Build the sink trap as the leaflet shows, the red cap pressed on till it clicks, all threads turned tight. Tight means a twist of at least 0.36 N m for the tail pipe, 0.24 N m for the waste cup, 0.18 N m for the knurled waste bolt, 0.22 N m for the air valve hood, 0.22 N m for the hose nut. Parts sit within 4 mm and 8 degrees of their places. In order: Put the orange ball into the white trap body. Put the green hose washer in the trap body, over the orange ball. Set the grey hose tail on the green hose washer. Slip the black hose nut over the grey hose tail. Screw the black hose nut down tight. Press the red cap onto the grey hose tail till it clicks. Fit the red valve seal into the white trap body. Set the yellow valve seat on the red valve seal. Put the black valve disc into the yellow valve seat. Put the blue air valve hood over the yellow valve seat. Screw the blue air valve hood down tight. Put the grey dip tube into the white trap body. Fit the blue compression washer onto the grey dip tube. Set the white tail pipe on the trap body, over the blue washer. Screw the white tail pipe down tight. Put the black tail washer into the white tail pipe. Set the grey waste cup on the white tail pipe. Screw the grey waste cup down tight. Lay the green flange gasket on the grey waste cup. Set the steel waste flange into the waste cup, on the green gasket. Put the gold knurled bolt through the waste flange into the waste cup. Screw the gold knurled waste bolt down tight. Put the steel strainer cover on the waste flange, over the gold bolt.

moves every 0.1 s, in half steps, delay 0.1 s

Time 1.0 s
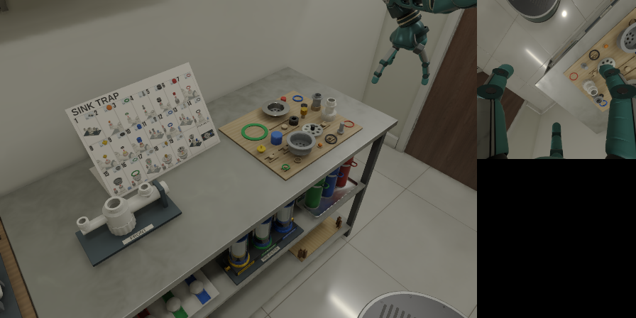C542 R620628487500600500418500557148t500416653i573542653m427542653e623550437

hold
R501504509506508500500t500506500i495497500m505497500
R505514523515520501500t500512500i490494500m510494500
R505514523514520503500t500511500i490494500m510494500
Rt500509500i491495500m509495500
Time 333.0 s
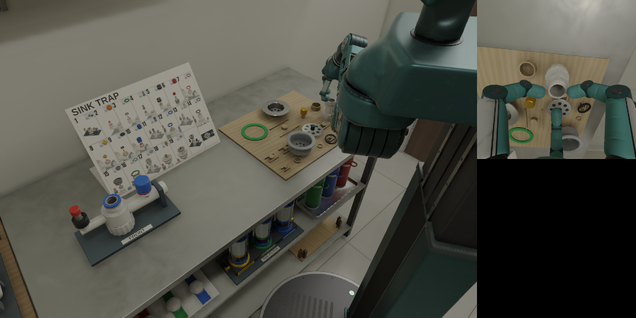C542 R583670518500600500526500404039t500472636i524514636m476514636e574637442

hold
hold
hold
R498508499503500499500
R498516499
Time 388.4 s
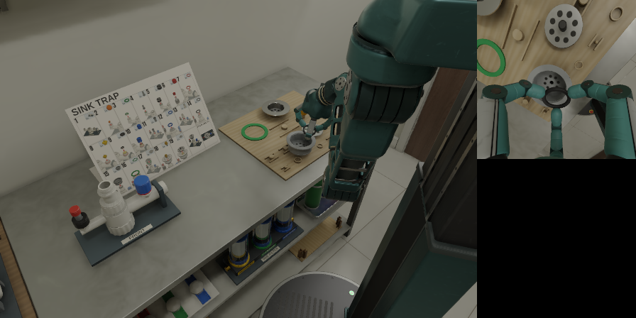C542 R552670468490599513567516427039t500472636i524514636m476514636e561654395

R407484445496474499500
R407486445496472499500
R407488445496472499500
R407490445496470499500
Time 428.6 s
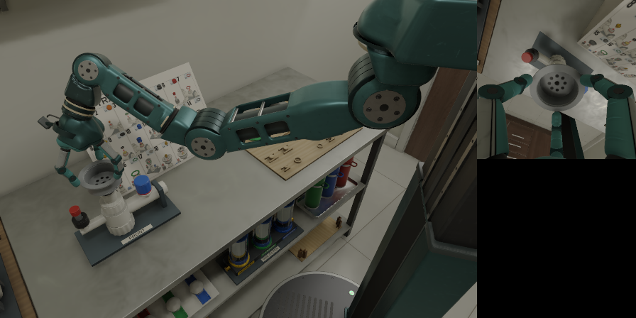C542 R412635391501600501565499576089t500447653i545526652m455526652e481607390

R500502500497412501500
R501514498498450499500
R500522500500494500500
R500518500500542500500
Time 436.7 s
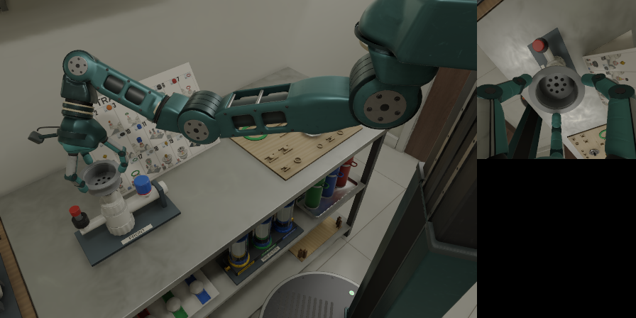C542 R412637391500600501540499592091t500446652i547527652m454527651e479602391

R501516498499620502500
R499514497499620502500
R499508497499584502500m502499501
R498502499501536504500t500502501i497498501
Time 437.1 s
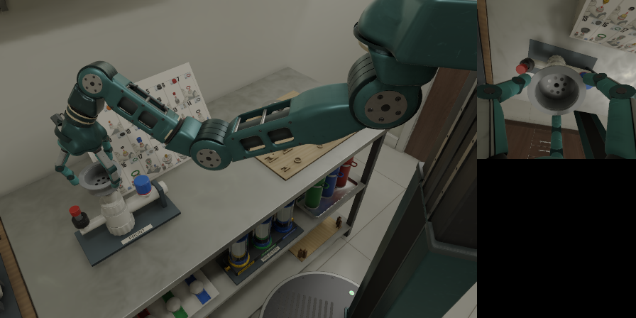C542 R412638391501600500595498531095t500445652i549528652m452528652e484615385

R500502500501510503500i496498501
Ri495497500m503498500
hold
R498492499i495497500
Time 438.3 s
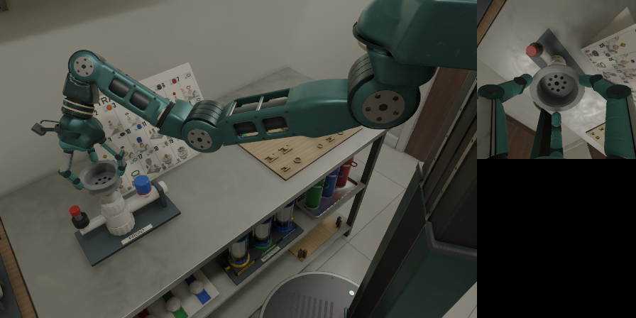C542 R412636391500600500545499589089t500447653i544526653m454527653e479603391

R501516498499456502500
R500522500500506500500
R499518502500552500500
R499518502500582500500
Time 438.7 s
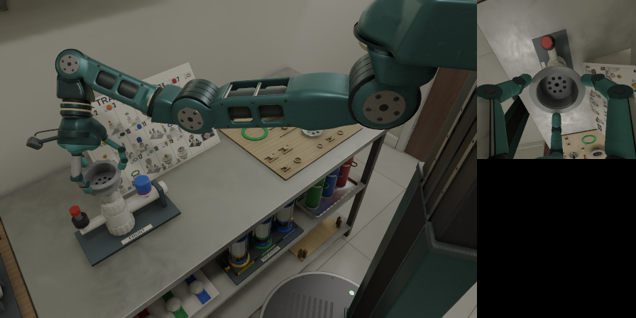C542 R412637390500600501513500599091t500446652i546527653m453527652e476594392

R500516500498602499500
R500516500498616499500
R500516500499622502500
R501516498501620503500t500501501
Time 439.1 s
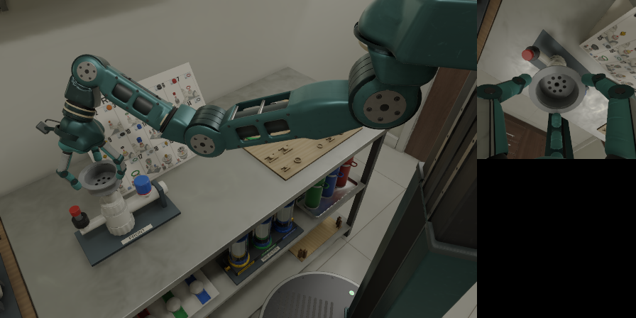C542 R412637391501600500573499568092t500445652i547527652m453527652e481609389

R499514496499584502500
R496504499501536504500t500503500
Ri496498500m502499500
Rm503498500
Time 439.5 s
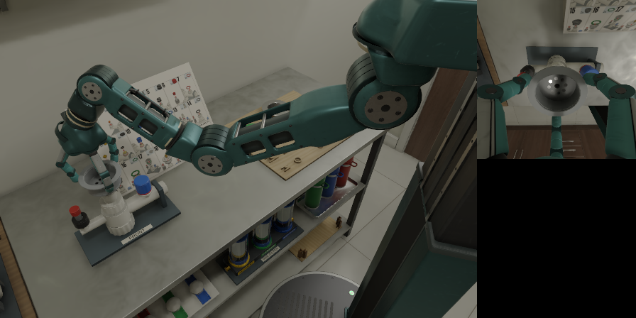C542 R412639391501600500599499516095t500446653i549528653m451528653e484616384

R501498498500502500500t500498500i498499500m501500500
R501490498t500492500i503502500m496502500
R501480498500500500500t500491500i504502500m495503500
R500482500499464502500t500494500i504502500m495503500
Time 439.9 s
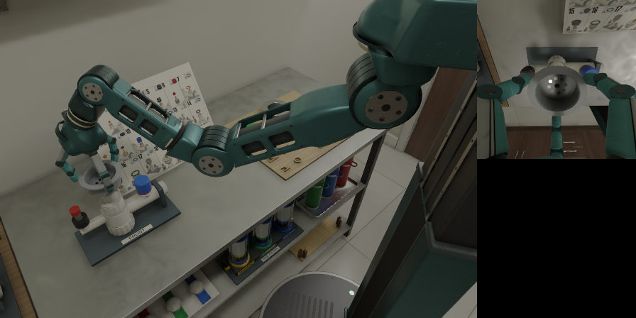C542 R412638391500600500599500516098t500443653i550529653m451529653e484616384

R500492500500416500500
R499500502500392500500t500501500
R499500504498384499500t500501500
R499500502498388499500
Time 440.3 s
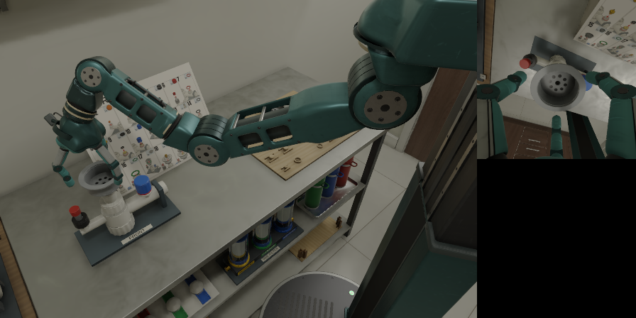C542 R412636390500600501579499561108t500437653i553531653m446531653e482611388

R498498499499394502500
R499504497499422502500
R500512500498464499500
R500516500
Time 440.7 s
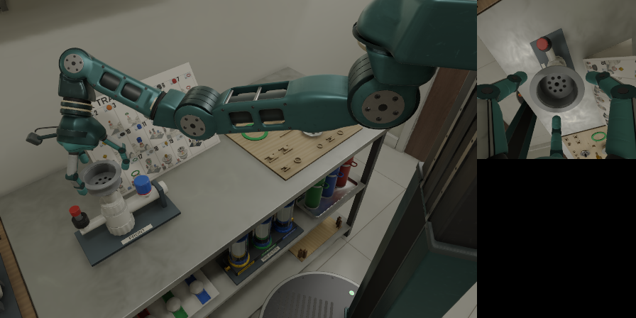C542 R412636390500600500518500598108t500438653i554531653m446531653e477596392

R499514502500500500500
R500510500
R500504500
hold
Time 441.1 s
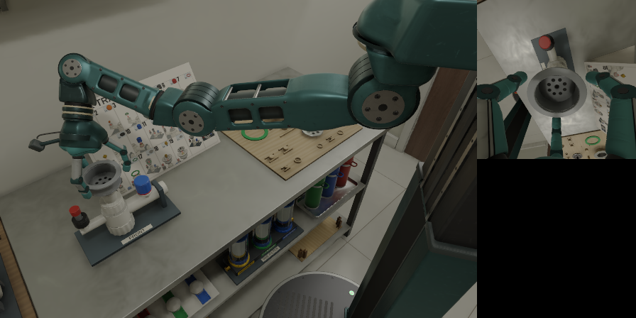C542 R412639391500600500513500599108t500438653i554531653m446531653e477595392

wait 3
Rt500505500i496498500m504498500
hold
Ri496498500
Rt500502500i496498500m504498500
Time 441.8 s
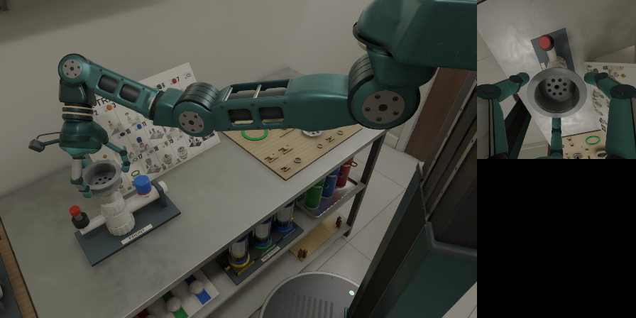C542 R412639391500600500514500599101t500442653i551529653m449530653e477595392

Ri496498500m504498500
Rt500502500i496498500m504498500
Rt500502500i500500499m499500500
Rt500503500i501500500
Rt500504500
Rt500504500
Rt500500499i499499500
Rt500513498i481489498m518489498
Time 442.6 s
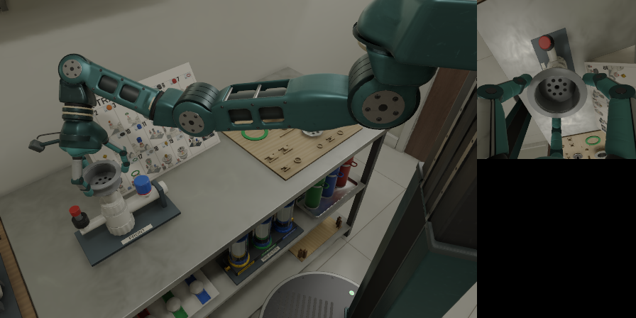C542 R412639390500600500514500599096t500447653i549528653m449529653e477595392

Rt500527495i465480491m535480492
Rt500535491i457475484m544475485
Ri459476485m542476486
Ri461477485
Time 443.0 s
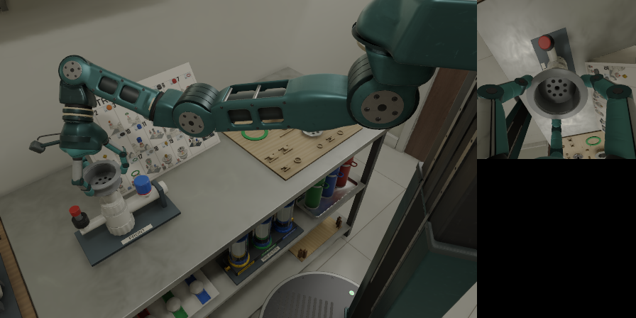C542 R412640390501600499514501599086t500450652i543525652m454527652e477595392

Ri463478486
hold
hold
R502488501504502501500
R502488501504506501500i464478486m539476486
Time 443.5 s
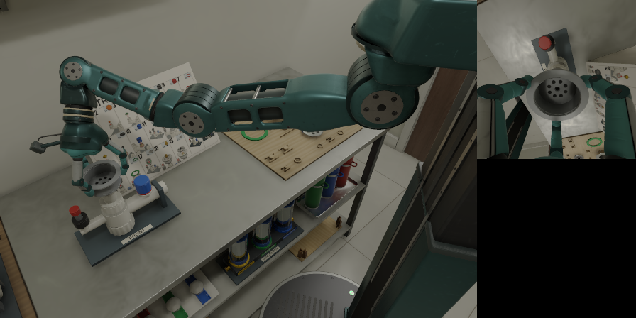C542 R412641390501600498514501599084t500451652i542524652m455526652e477596392

R502488501504512501500i464478486m538476486
R502488501504518501500i464478486m538476486
R502488501504520501500i464478486m538476486
R502488501502516501500i464478486m538476487
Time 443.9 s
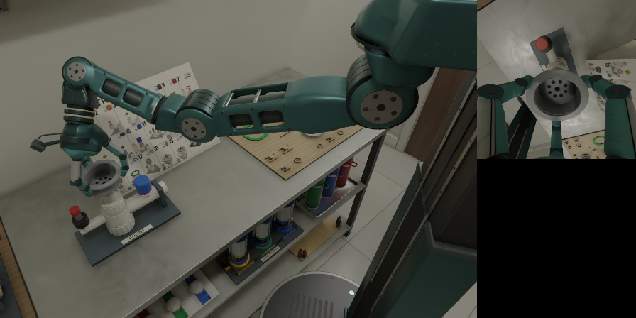C542 R412641390500600499523501597083t500451651i542524652m455526652e478599392

R501486503502512501500i464478486m537476487
hold
R502484501
hold
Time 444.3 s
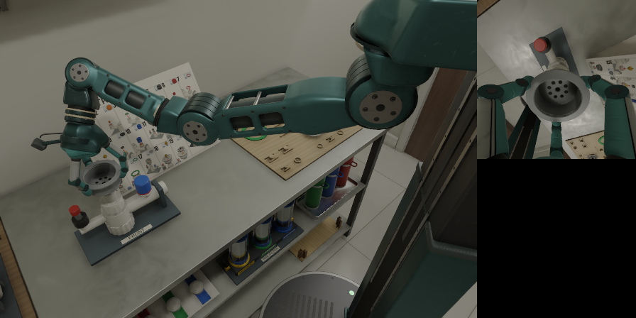C542 R412641391500600498527502596080t500452651i540523652m457525652e479601392

R504496499500500500500
hold
hold
hold
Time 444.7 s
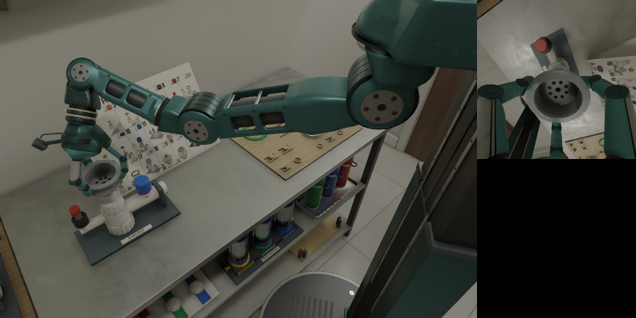C542 R412641390500600497526503596079t500452651i540523652m458524652e479601393

hold
R502498501500500500500
Ri464479486
hold
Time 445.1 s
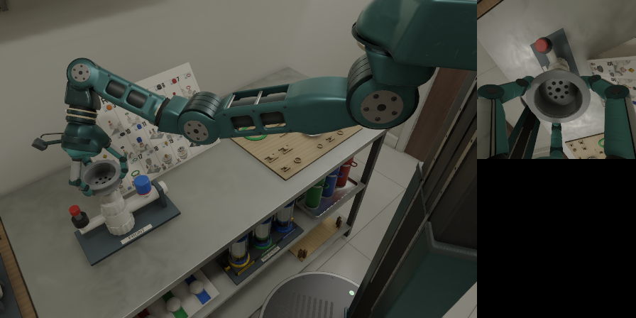C542 R412642390499600496526504596079t500452651i540523652m458524652e479601393

hold
Rt500520496i475486493m524486494
Rt500505500i494496500m506496500
Rt500499501i500500501m500500501
Rt500499501i501500500m499500500
Rt500499501m499500500
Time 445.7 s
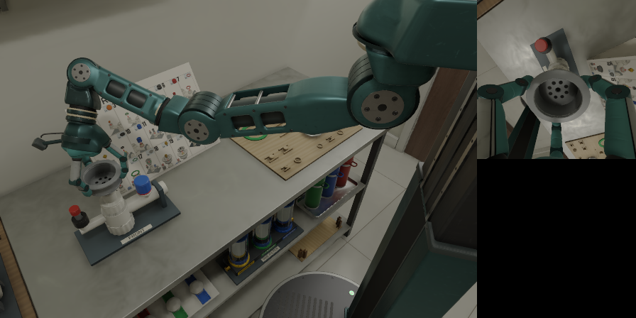C542 R412641390499600497526504596083t500450652i542524652m456525653e479601393

Rt500499500i500500499
Rt500494500i504502500m496502500
Rt500488499i511506500m490506499
Rt500489500i514508500m487508499
Rt500494500i507504500m493504500
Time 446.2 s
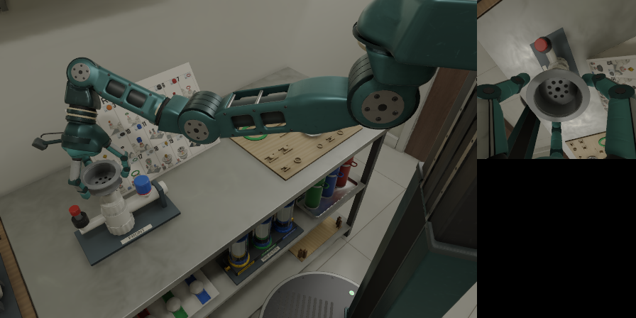C542 R412641391500600497527503596101t500440652i550529652m449529652e479600393

Rt500499500m499501500
Rm502499500
Rm502499500
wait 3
R500470500504506499500i499499500m501499500
